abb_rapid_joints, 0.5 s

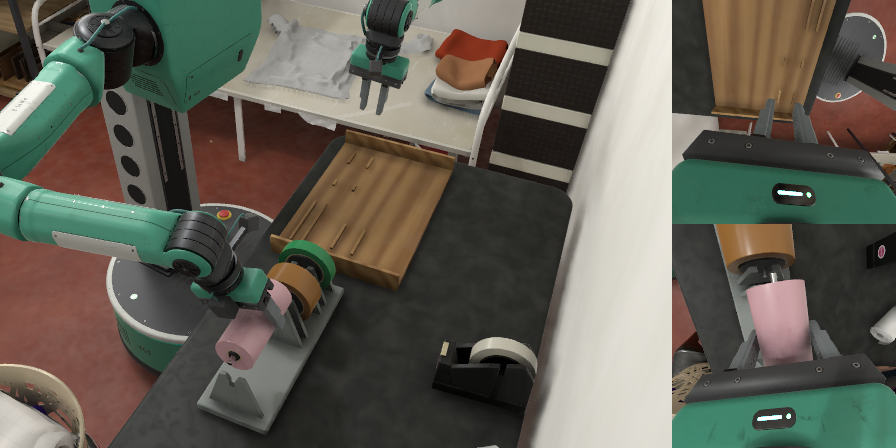R joints 71 77 -71 95 -81 73 -86, 587 -486 149, 23 30 -93, 95 15 29, 66. L joints 88 29 -78 109 -82 101 0, 492 65 225, -10 -1 -100, -98 -15 10, 26. Torso joints 549. Camera 1031 -1030 992, -36 64 -67, 86 51 3
T_ROB_R: MoveAbsJ [71.1,76.9,-70.8,94.8,-81.3,72.9,-86.2], vmax, fine, tool0;
T_ROB_R: g_MoveTo 65.7;
T_ROB_L: MoveAbsJ [88.4,28.7,-78.2,109.4,-82.0,100.9,0.4], vmax, fine, tool0;
T_ROB_L: g_MoveTo 25.7;
Set_torso [549.2];

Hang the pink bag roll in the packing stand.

T_ROB_R: MoveAbsJ [70.0,77.2,-71.2,95.1,-81.7,71.4,-85.6], vmax, fine, tool0;
T_ROB_R: g_MoveTo 55.6;
